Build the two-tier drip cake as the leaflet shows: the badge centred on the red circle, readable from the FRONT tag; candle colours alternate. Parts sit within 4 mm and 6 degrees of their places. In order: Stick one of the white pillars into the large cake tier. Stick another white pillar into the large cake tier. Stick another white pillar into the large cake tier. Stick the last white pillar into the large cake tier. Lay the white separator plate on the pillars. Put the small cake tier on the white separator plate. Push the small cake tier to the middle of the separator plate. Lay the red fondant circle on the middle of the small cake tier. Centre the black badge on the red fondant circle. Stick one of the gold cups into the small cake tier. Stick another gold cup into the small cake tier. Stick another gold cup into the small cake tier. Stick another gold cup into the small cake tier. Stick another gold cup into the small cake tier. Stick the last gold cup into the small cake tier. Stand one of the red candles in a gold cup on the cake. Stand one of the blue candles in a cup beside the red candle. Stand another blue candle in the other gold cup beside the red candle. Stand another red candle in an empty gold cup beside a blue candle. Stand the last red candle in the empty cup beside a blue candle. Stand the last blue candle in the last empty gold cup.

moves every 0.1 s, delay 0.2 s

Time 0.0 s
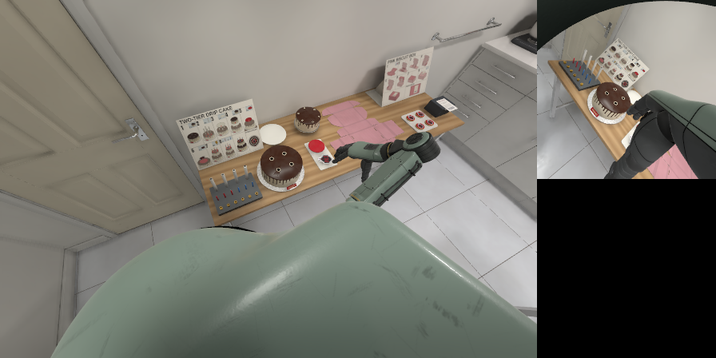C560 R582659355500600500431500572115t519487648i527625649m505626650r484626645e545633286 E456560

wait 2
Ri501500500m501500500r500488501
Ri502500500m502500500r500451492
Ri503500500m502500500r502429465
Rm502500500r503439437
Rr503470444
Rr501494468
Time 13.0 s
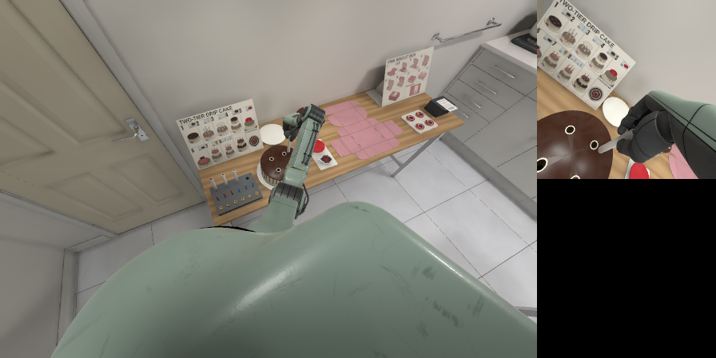C560 R527679417505600502459500591007t520541648i530566650m508569650r486550573e514632309 E456560

R488508500
R493507501
R498506500
R501505500
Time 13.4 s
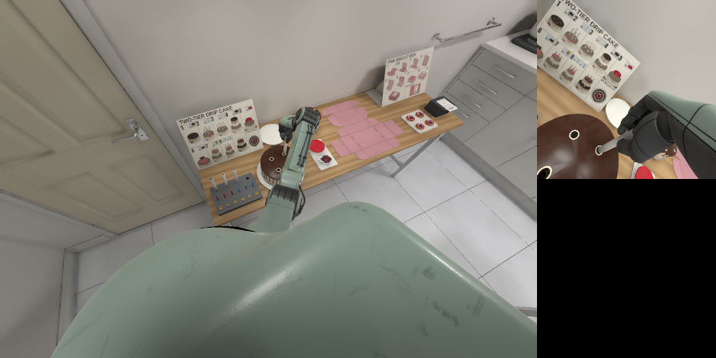C560 R522683417505600502459500591007t520541648i530566650m508569650r486550573e512633308 E456560

R501506500
R500507500
R499508500
hold
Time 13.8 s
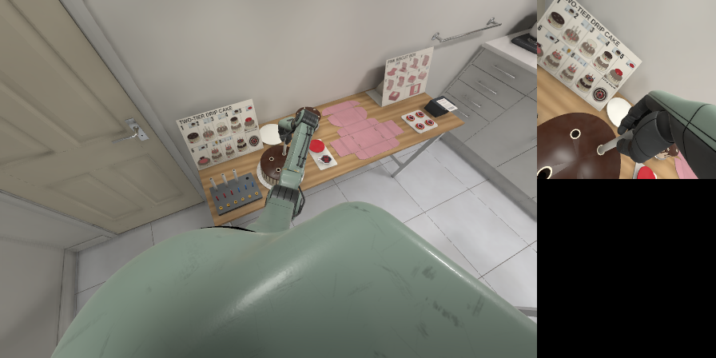C560 R522686417505600502459500591007t520541648i530566650m508569650r486550573e511633308 E456560

R500501499
hold
hold
R500505500
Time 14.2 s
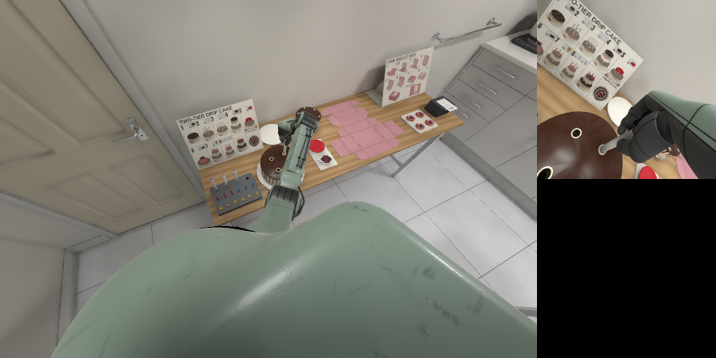C560 R522687417505600502459500591007t520541648i530566650m508569650r486550573e511634307 E456560

R500511499
R500520498501500499500
R500527498502500499500
R499531497502500500500
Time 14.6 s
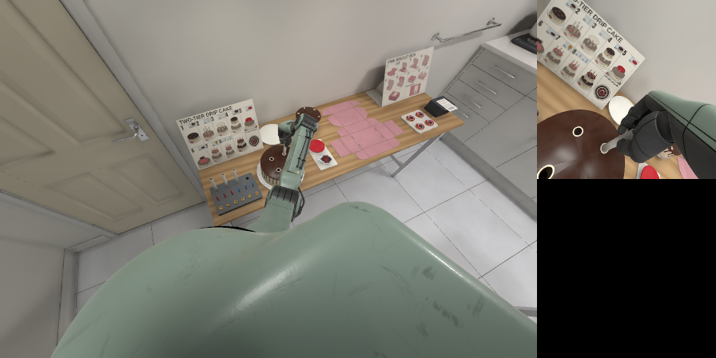C560 R522692416505600503459499591007t520541648i530566650m508569650r486550573e511634307 E456560

R499529498503501500500
R500522498
R500513499
R500505500
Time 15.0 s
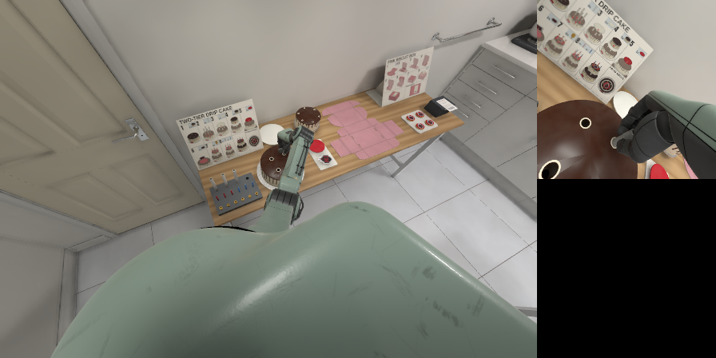C560 R522704416505600506460497592007t520541648i530566650m508569650r486550573e511636305 E456560

hold
hold
R500500499
Rt500502499i500499500
Rt500501500i500499500m500499500
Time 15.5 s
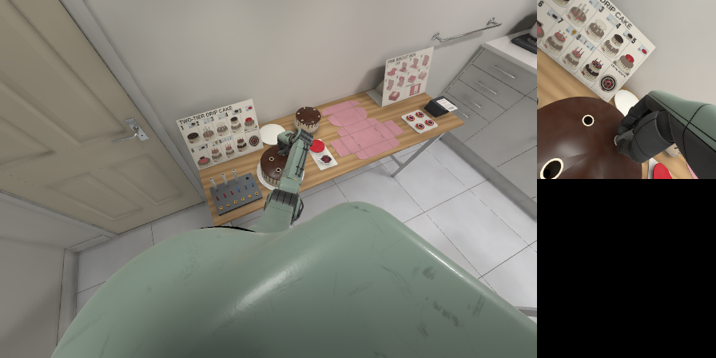C560 R522706416505600506460497592007t520541648i530566650m508569650r486550573e511636305 E456560

Rt500499500i500501500m500501500
hold
Rt500499500i500502500m500501500
Rt500499500m500502500
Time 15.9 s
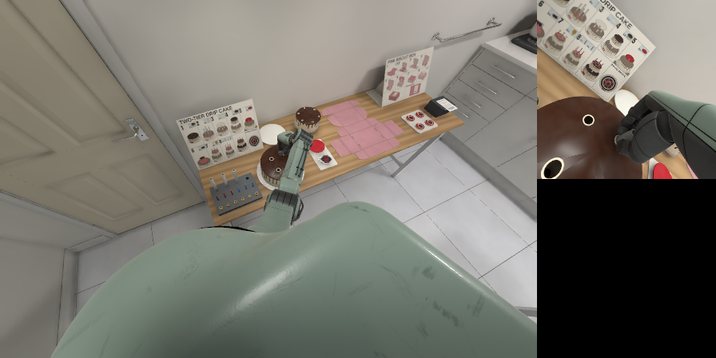C560 R522706415505600506460497592009t520540649i530567650m508570650r486550573e511636305 E456560

Rt500497500i500503500m500504500
Rt500494500i500508500m500508500r500500502
Rt500491500i500512500m500509500r500499504
Rt500494500m500507500r500499505
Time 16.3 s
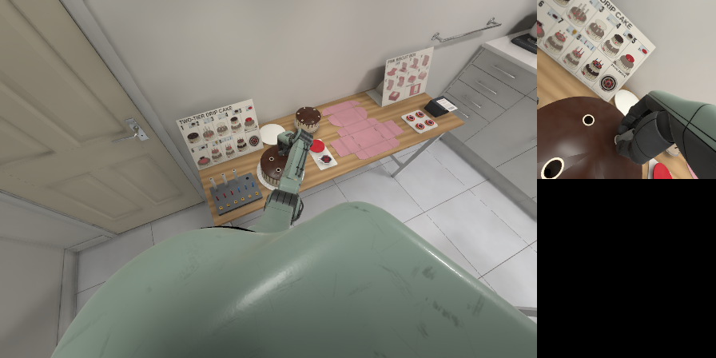C560 R522706415505600506460497592016t519537649i530571650m508574650r486549573e511636305 E456560

Rt500497500r500499504
Rr500500503
hold
R500497500
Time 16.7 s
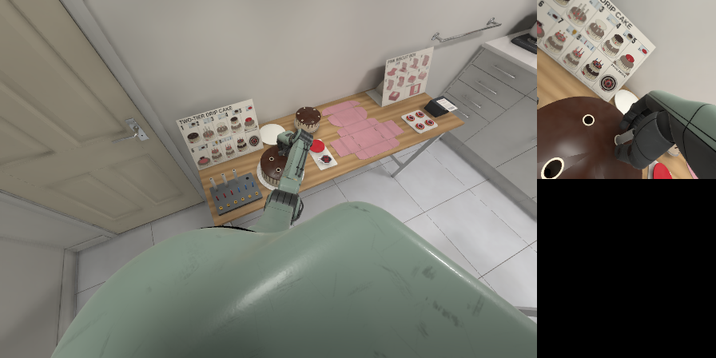C560 R522706415505600506460497592030t519531649i531580650m508581650r486548579e511636305 E456560

R500493500
R499486500t500501500
R498479499
R492468496500499500500
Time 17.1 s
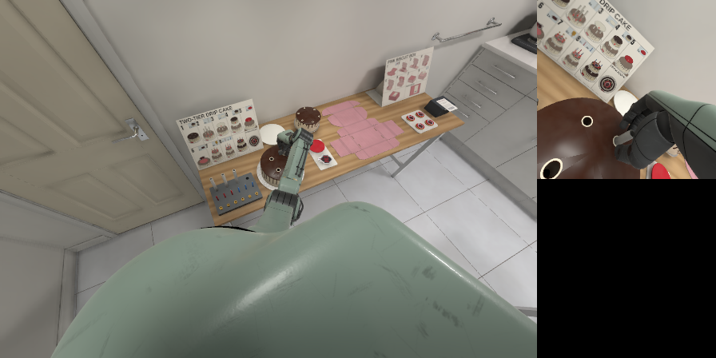C560 R522702415505600506460497592030t519531649i531580650m508581650r486549579e511636304 E456560

R483460491500497500500
R469463484499496500500
R456473477498495500500
R449483474498495500500
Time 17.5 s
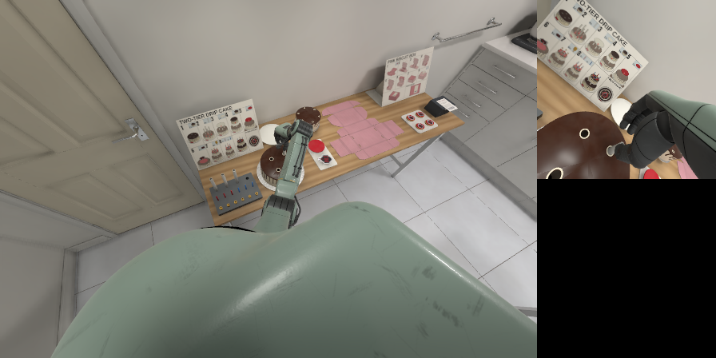C560 R514687412505600507457496590030t519532649i531580650m508581650r486549579e507640300 E456560

R447490473498494500500
R447494472498494500500
R447497472498494501500
R447499472498493501500
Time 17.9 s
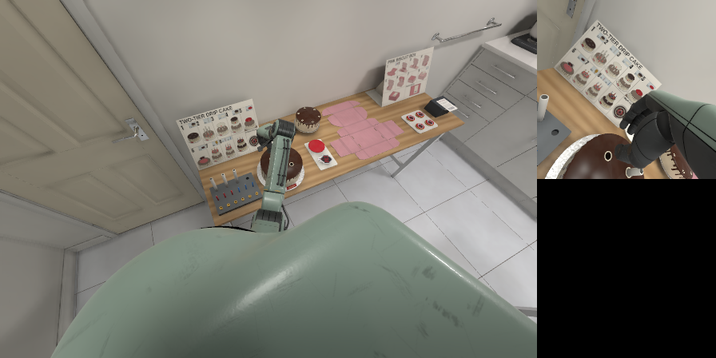C560 R492681400506600505450498586030t519532649i531580650m508581650r486549579e498647291 E456560

R447501472498493500500
R447506473498494501500
R450511474499494501500
R463519479499496501500
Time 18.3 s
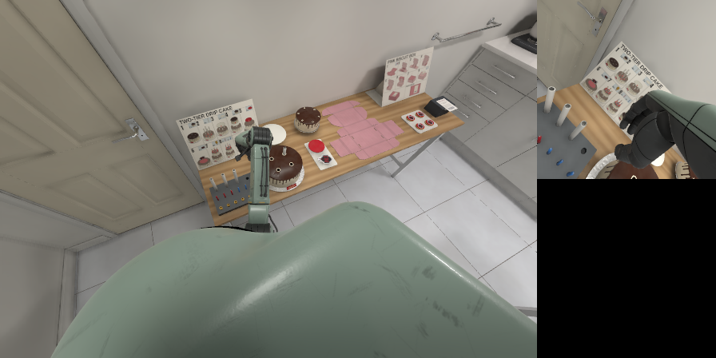C560 R469682388505600504442500581030t519532649i531580650m508581650r486549579e490652282 E456560

R476525486499497501500
R488523493
R497516499
R500508501
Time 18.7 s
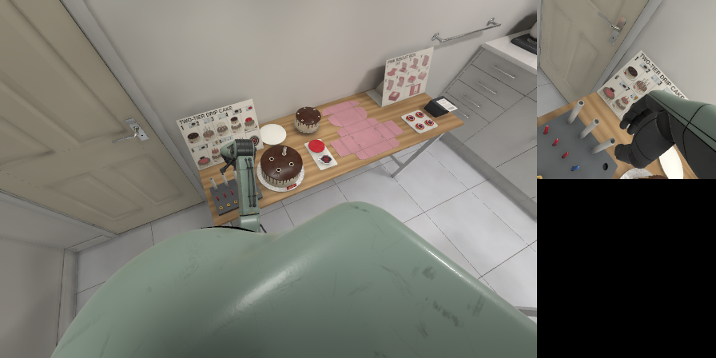C560 R457691381505600503438501578030t519532649i531581650m508581650r486549579e487654276 E456560

hold
hold
R500504500t500501500i500497500m500498500
R500510500t500505500i500494500m500494500
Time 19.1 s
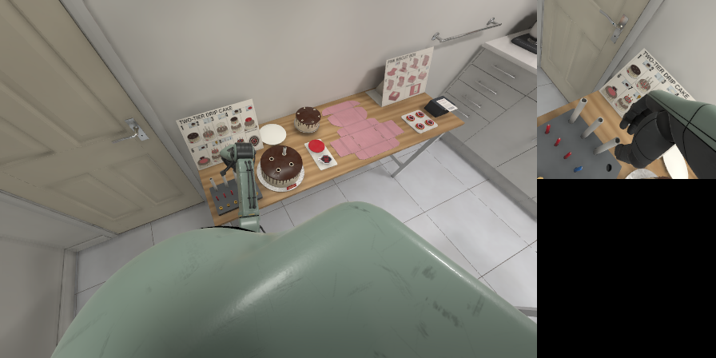C560 R457693381504600503438500578030t519532649i531581650m508581650r486549579e487654275 E456560

R500517500
R500521500t500504500i500494500m500494500
R500518500t500504500i500494500m500494500
R500512499501500500500t500504500i500494500m500494500
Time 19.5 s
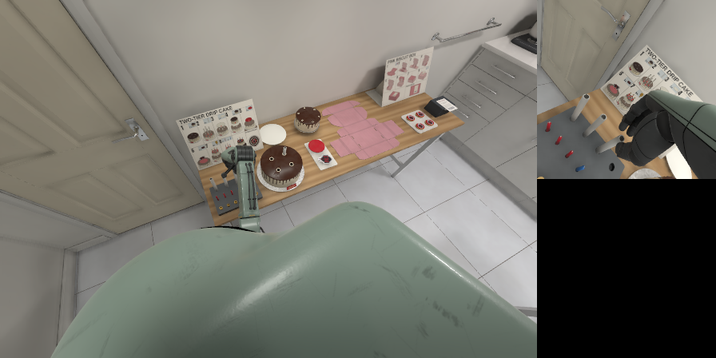C560 R457700381504600503438501578019t520536649i531574650m508575650r486549579e487654274 E456560

Rt500504500i500494500m500494500
R500501500t500504500i500494500m500494500
R500500500t500502500i500493499m500494499
Ri500498499m500498499
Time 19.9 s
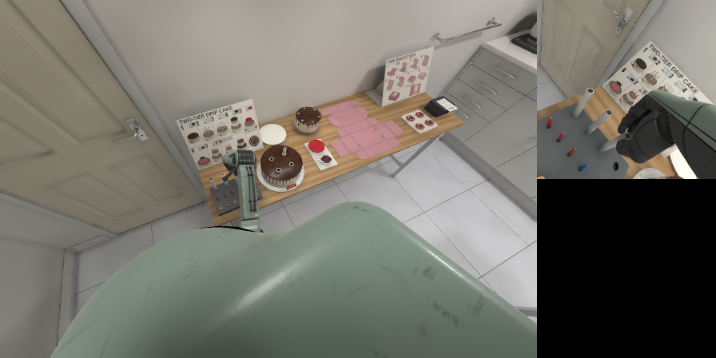C560 R457703381504600503438500578009t520540649i531568651m508568651r486549579e487655274 E456560

Rt500505499i499499499r500500498
Rr500500496
hold
Rm500498499r500500497
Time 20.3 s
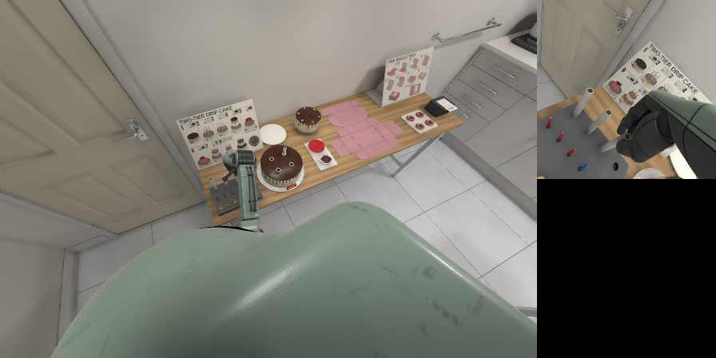C560 R457703381504600503438500578008t519540649i531567650m508568650r486549578e488655273 E456560

R500497500i500498499r500501497
R500492500
R500484500
R501476501
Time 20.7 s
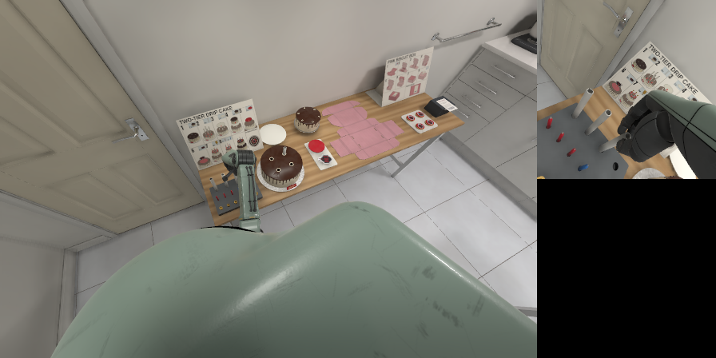C560 R457702381504600503438500578008t519540649i531567650m508568650r486549574e488655274 E456560

R508465503
R517457506500501501500
R531459511499503502500
R543467515499504502500
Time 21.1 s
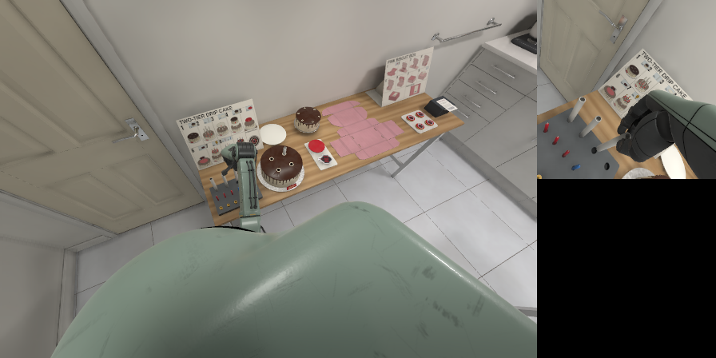C560 R460687382504600504438499579008t519540649i531567650m508568650r486550573e489654277 E456560

R551475517499504501500
R555483517499505501500
R556489517500505501500
R556492517500505500500
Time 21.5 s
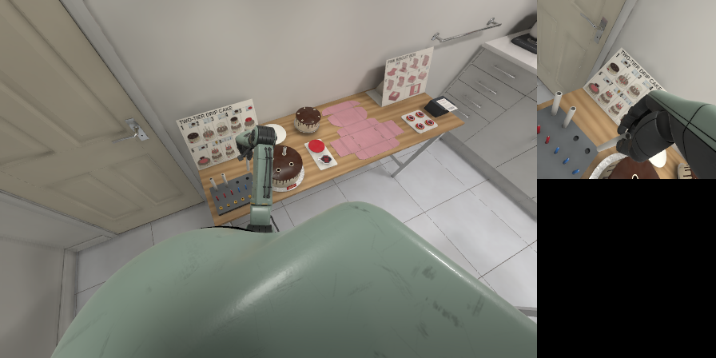C560 R481676389501600503444498583008t519540649i531567650m508568650r486550573e495650285 E456560

R557495516500506499500
R557498515499506499500
R557500514500506498500
R555499514500506497500
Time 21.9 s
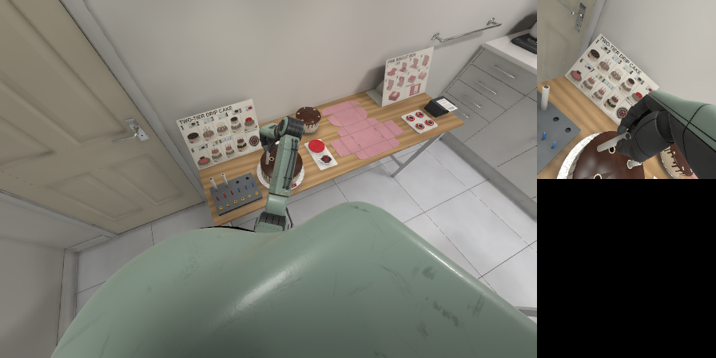C560 R507674396501600502451499587008t519540649i531567650m508568650r486550573e505645293 E456560

R548500511500506497500
R540500509501505498500
R528500506501503498500
R516499504501502499500
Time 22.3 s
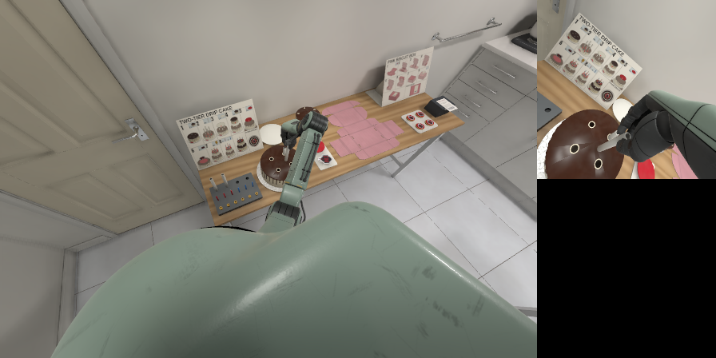C560 R529674401504600502458500591008t519540649i531567650m508568650r486550573e513640298 E456560

R506500501
R501500500500501499500
hold
hold
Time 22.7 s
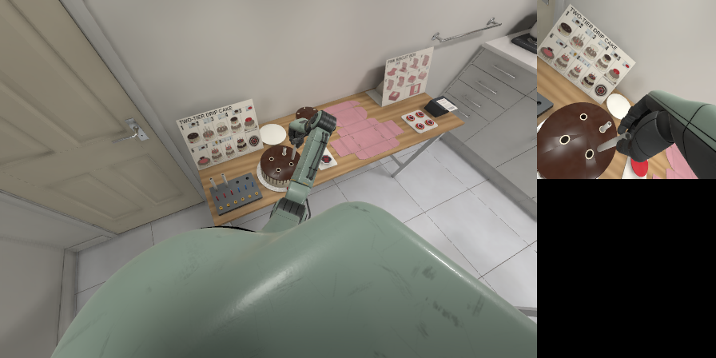C560 R533674402505600502460500592007t519540649i531567650m508568650r486550573e515639299 E456560

R498504495
R497507490
R497508488
R497508488
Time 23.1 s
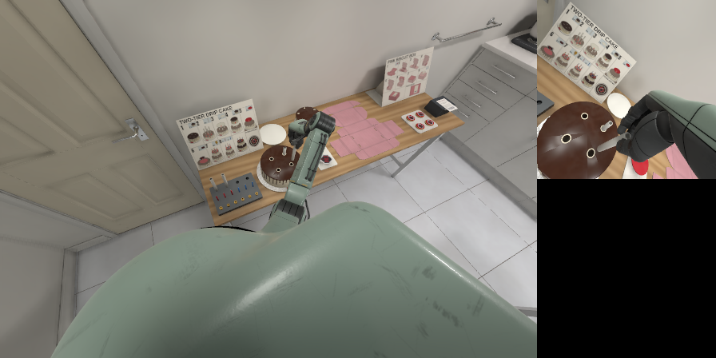C560 R533675400505600502460500592007t519540649i531567650m508568650r486550573e514641297 E456560

R498507493
R499507498
R500506501
R500506500
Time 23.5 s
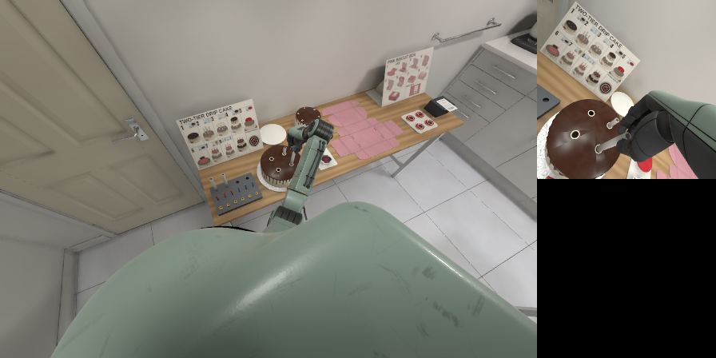C560 R532678397505600502460500592007t519540649i531567650m508568650r486550573e513643294 E456560

R500507500
R500508499
R499505499
hold
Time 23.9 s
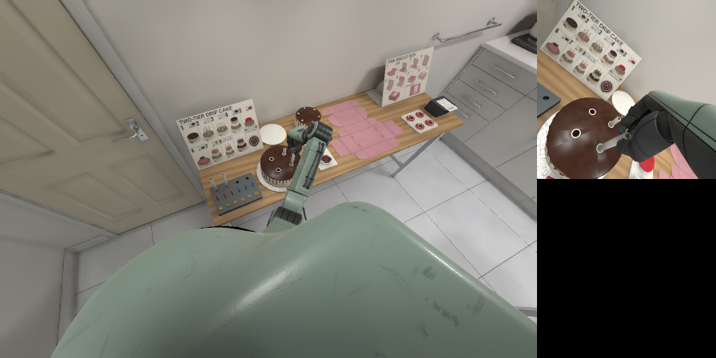C560 R532682397505600502460500592007t519540649i531567650m508568650r486550573e513643293 E456560

hold
R500500500
R500501500
R500504500
R500510500
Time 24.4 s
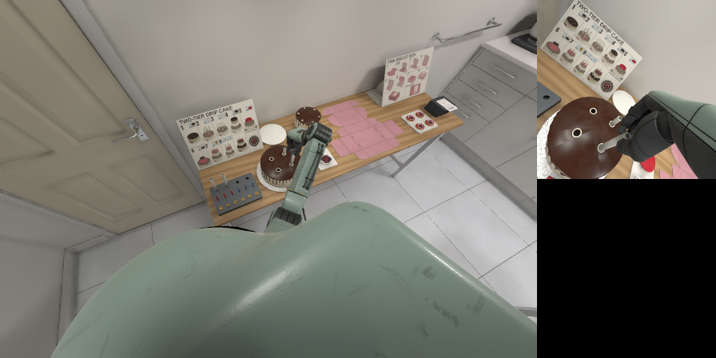C560 R532682397505600502460500592007t519540649i531567650m508568650r486550573e513644293 E456560

R500520500
R499527500
R499531500
R500530500
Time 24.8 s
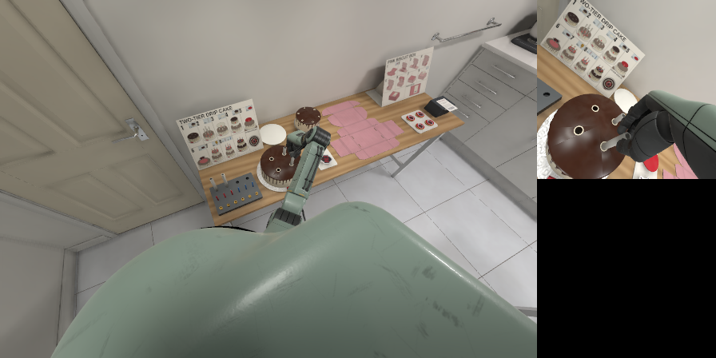C560 R532690397505600502460500592007t519540649i531567650m508568650r486550573e512644292 E456560

R500523500
R500515499
R500507499t501503499
hold
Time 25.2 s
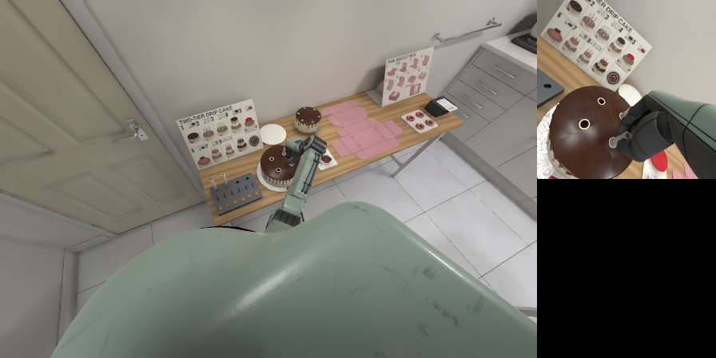C560 R531701397505600502460500592007t519541649i531567650m508568650r486550573e512645291 E456560

hold
Rt501502499i500499500
Rt500501500m500499500
Rt500499500i500501500m500501500
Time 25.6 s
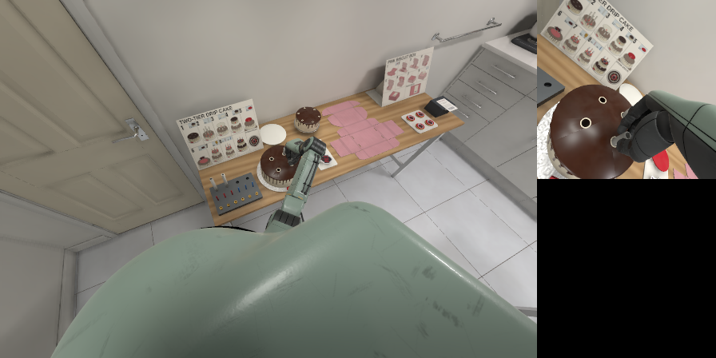C560 R532701397505600502460500592007t520541649i531567650m508568650r486550573e512645291 E456560

hold
Rt500499500i500501500m500501500
Rt500498500i500501500m500501500
Rt500496500i500503500m500503500
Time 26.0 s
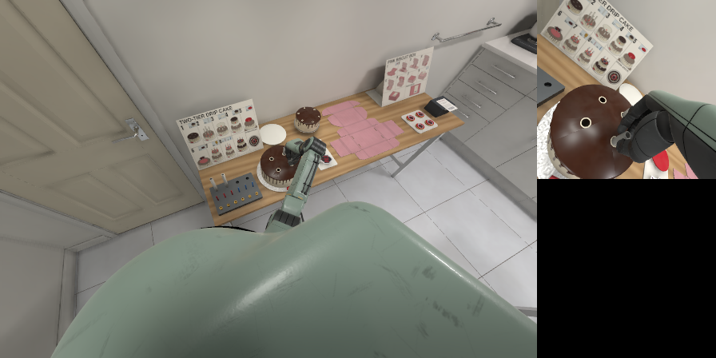C560 R532701397505600502460500592010t520540649i531569650m509570651r486550573e512645291 E456560

Rt500494500i500510500m500509499r500499502
Rt500492500i499513499m500512499r500499504
Ri499509499m500508499r500499505
Rt500497500i500504500r500500504
hold
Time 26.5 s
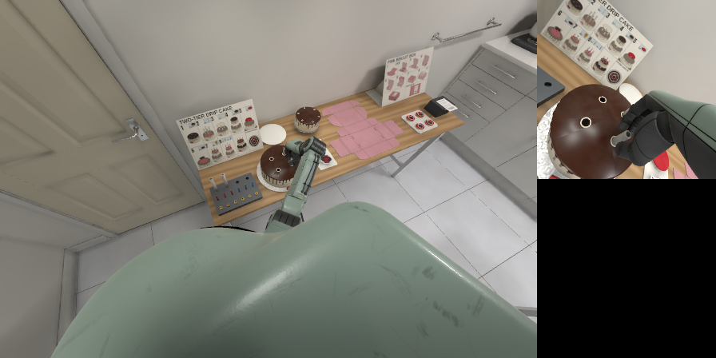C560 R532701397505600502460500592027t519533649i531579650m509580650r486549576e512645291 E456560

hold
R500497500i500499500r500500501
R500492500
R500486500
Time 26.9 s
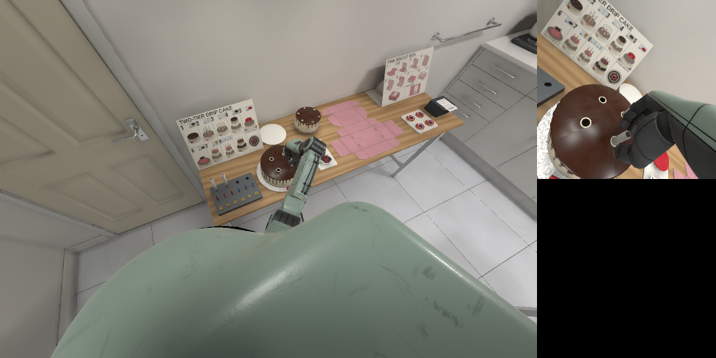C560 R532701397505600502460500592031t519531649i531581650m509581650r486549579e512645291 E456560

R498479499
R489468497500499500500
R477461494499498500500
R461467491499497500500
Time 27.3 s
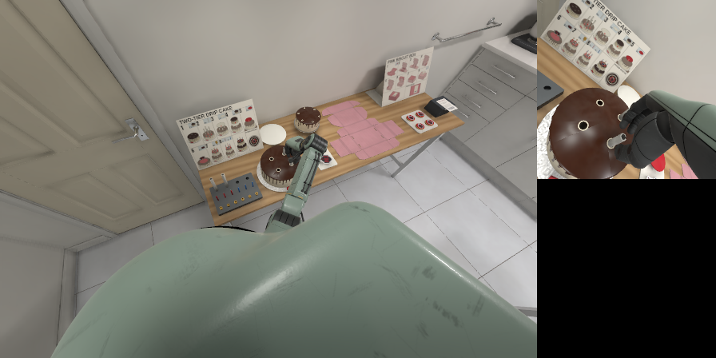C560 R531693397505600502460500592030t519531649i531581650m509581650r486549580e511645291 E456560

R448478487499495500500
R442487485499495500500
R441493485499495500500
R441497485499495501500
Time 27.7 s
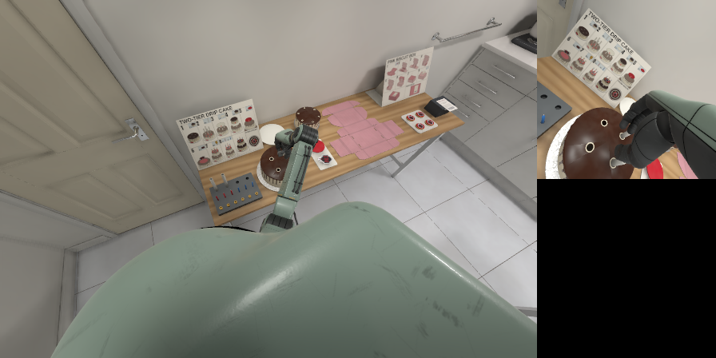C560 R512680393506600502455500589030t519531649i531581650m509581650r486549580e503649287 E456560

R441499485499495501500
R440501485499495501500
R441503485500495501500
R441504484500494501500
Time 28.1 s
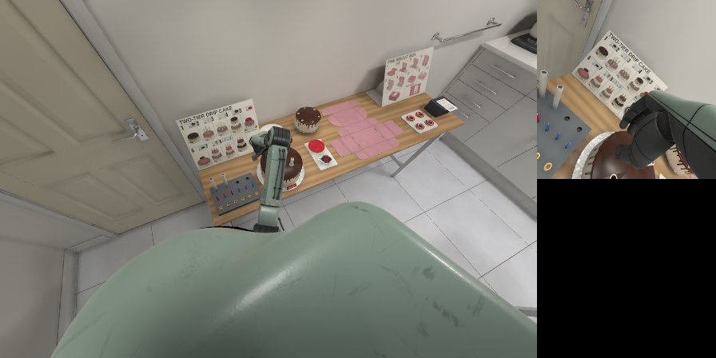C560 R486679386505600502449501586030t519531649i531581650m509581650r486549580e494652281 E456560

R442505484500494501500
R443508485500495501500
R445513486501495501500
R457521488501496501500
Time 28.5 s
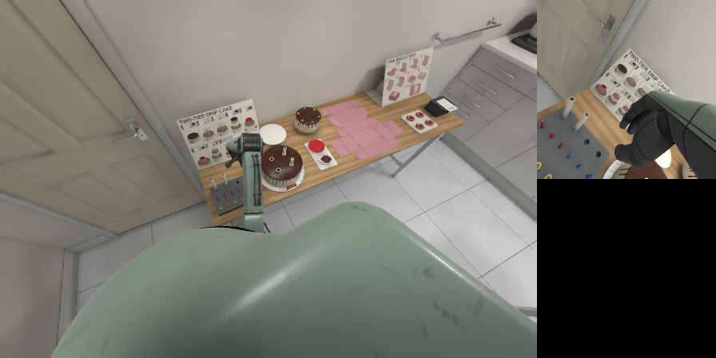C560 R460681379505600502442501581030t519531649i531581650m509581650r486549580e487654276 E456560

R471526492
R486523496500499501500
R497516499
R501508500
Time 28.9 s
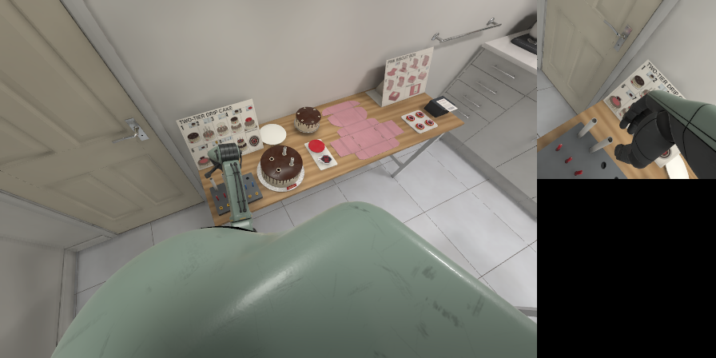C560 R443690375505600503438501578030t519531649i531581650m509581650r486549580e484655272 E456560

hold
R500500500
hold
R500501500t500502500i500498500m500499500
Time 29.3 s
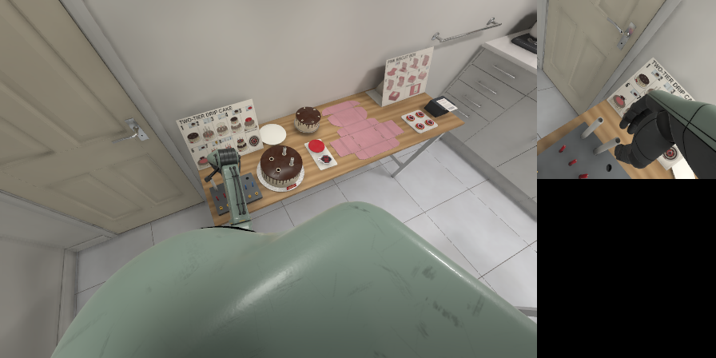C560 R443693375504600503438500578030t519531649i531581650m509581650r486549580e484655271 E456560

R500504500t500505500i500495500m500496500
R500509500t500505500i500495500
R500516500t500505500i500495500m500496500
R500521500t500504500i500495500m500495500
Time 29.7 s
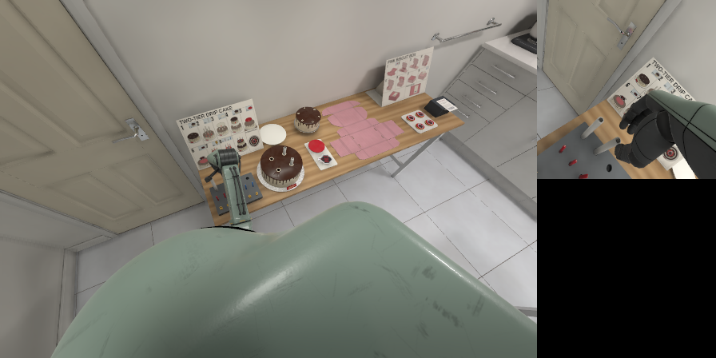C560 R443695375504600503438500578025t519534649i531578650m509579650r486549580e484655271 E456560

R500518500t500504500i500495500
R500512499t500504500i500494500m500495500
R500506499t500504500i500494500m500495500
Rt500504500i500494500m500495500
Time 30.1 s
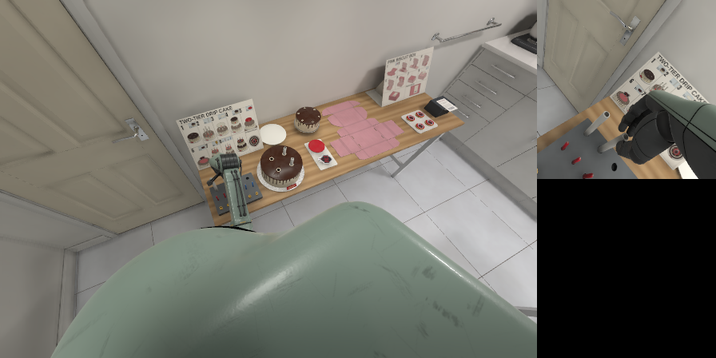C560 R443702375504600503438500578014t520539649i531571650m509574650r486549580e484656270 E456560

Rt500505500i500494500m500495500
Rt500502499i499499499m500499499
Rt500504498i499499499m499499499r500500498
Rr500500496
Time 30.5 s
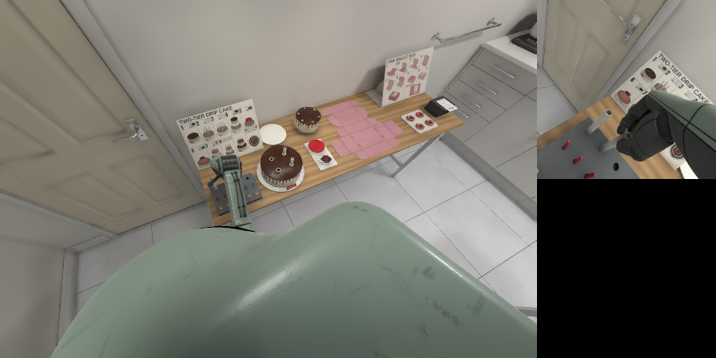C560 R443703375504600503438500578007t520541649i532566651m509570650r486549580e484656269 E456560

hold
R500499500r500500496
R500496500
R500492500
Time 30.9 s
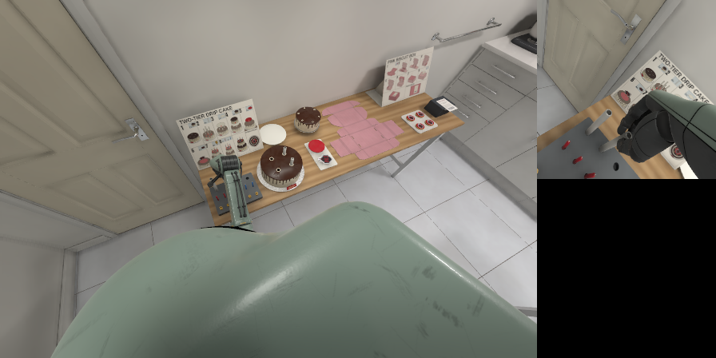C560 R443703375504600503438500578007t520542648i531567650m508570650r486549576e484656269 E456560

R500485500
R501476501
R508463505
R517454510500502500500
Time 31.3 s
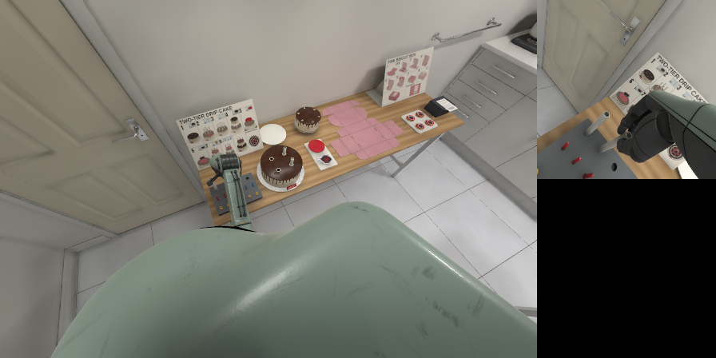C560 R443698375504600503438500578007t520542648i531567650m508570650r486549574e484656270 E456560

R531458519500504500500
R544468526499505500500
R552478531499506500500
R554486532499506500500
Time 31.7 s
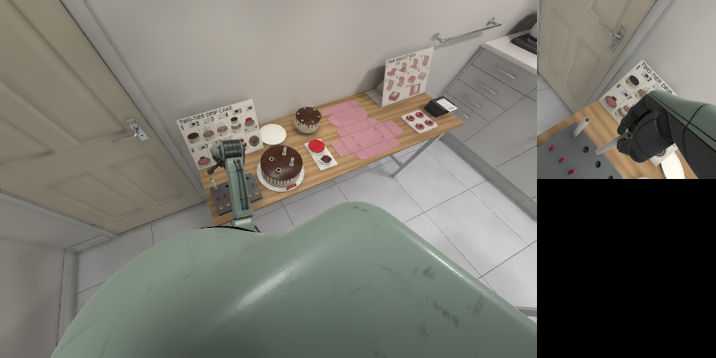C560 R453681381504600504441499581007t520542648i531567650m508570650r486549574e487653279 E456560

R554491532500506499500
R554493532500507499500
R555495531500507500500
R554497530501506499500
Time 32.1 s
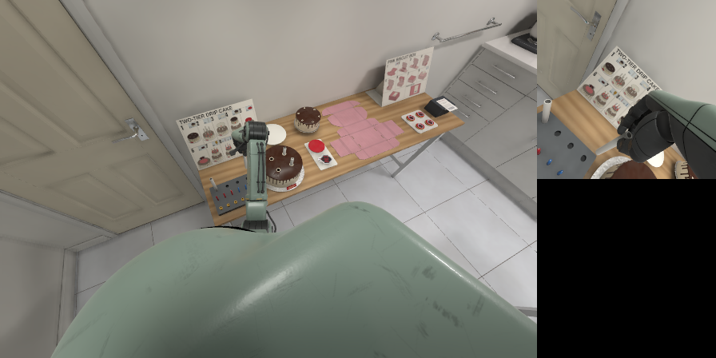C560 R477675395504600502449500586007t520542648i531567650m508570650r486549574e494647291 E456560

R549498528501506499500
R541499524501506499500
R528499516501504499500
R516499509501502499500t499503499r500501499
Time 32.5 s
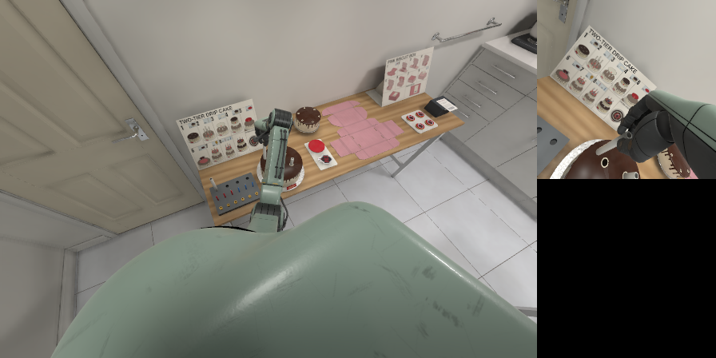C560 R500674407504600502457500590007t520542648i531567650m508570650r486549574e502640301 E456560

R506500504
R502500501
hold
hold
